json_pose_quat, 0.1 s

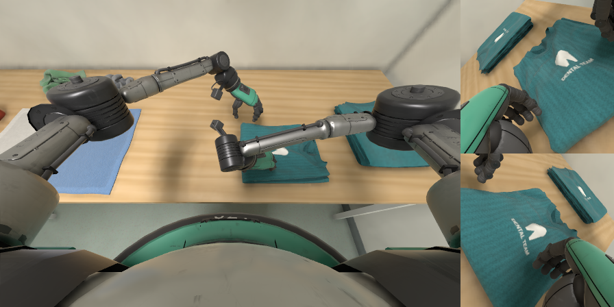R 315 -80 882, 0 1 -100, 48 -88 -1, 56, tips 15 11 124, 21 83 126, 4 82 125, -13 83 122, -28 85 109. L 523 -61 894, 1 -1 -100, 17 99 -1, 56, tips 15 -11 125, 21 -82 126, 4 -82 125, -13 -83 122, -27 -85 109. Base. Head 0 57. Camera 93 1 1357, 49 0 -87, 0 -100 0
{"right": {"position": [0.315, -0.080, 0.882], "rotation": [0.003, -0.969, -0.249, -0.003], "gripper": 0.056, "thumb": [0.015, 0.011, 0.124], "index": [0.021, 0.083, 0.126], "middle": [0.004, 0.082, 0.125], "ring": [-0.013, 0.083, 0.122], "little": [-0.028, 0.085, 0.109]}, "left": {"position": [0.523, -0.061, 0.894], "rotation": [0.005, 0.084, 0.996, -0.003], "gripper": 0.056, "thumb": [0.015, -0.011, 0.125], "index": [0.021, -0.082, 0.126], "middle": [0.004, -0.082, 0.125], "ring": [-0.013, -0.083, 0.122], "little": [-0.027, -0.085, 0.109]}, "base": [0.000, 0.000, 0.000], "head": [0.001, 1.000]}

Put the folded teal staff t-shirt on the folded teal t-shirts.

{"right": {"position": [0.309, -0.069, 0.881], "rotation": [0.000, -0.980, -0.198, 0.003], "gripper": 0.057, "thumb": [0.015, 0.012, 0.124], "index": [0.021, 0.082, 0.126], "middle": [0.004, 0.083, 0.125], "ring": [-0.013, 0.082, 0.121], "little": [-0.027, 0.085, 0.109]}, "left": {"position": [0.521, -0.062, 0.893], "little": [-0.027, -0.085, 0.110]}}
